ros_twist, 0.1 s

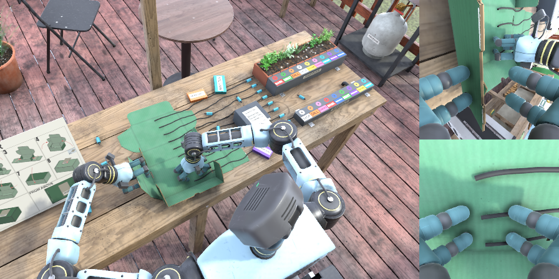R 480 -25 -1, 0 0 -100, 0 -100 0, 40, tips 19 -28 112, 19 28 112, -19 28 112, -19 -28 112. L 484 163 130, 0 -74 -67, 0 -67 74, 40, tips 19 28 112, 19 -28 112, -19 -28 112, -19 28 112. Base. Camera -77 274 1171, 48 -31 -82, -46 -88 7

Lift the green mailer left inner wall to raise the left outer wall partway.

right_twist: {linear: {x: 0.000, y: 0.000, z: 0.000}, angular: {x: 0.00, y: 0.00, z: 0.00}}
right_gripper: {position: 0.043}
right_thumb: {thumb_x: 0.000, thumb_y: 0.000, thumb_z: 0.000}
right_index: {index_x: 0.000, index_y: 0.000, index_z: 0.000}
right_middle: {middle_x: 0.000, middle_y: 0.000, middle_z: 0.000}
right_ring: {ring_x: 0.000, ring_y: 0.000, ring_z: 0.000}
left_twist: {linear: {x: 0.018, y: -0.265, z: -0.039}, angular: {x: -0.29, y: 0.05, z: 0.00}}
left_gripper: {position: 0.039}
left_thumb: {thumb_x: 0.000, thumb_y: 0.000, thumb_z: 0.000}
left_index: {index_x: 0.000, index_y: 0.000, index_z: 0.000}
left_middle: {middle_x: 0.000, middle_y: 0.000, middle_z: 0.000}
left_ring: {ring_x: 0.000, ring_y: 0.000, ring_z: 0.000}
cmd_vel: {linear: {x: 0.000, y: 0.000}, angular: {z: 0.00}}
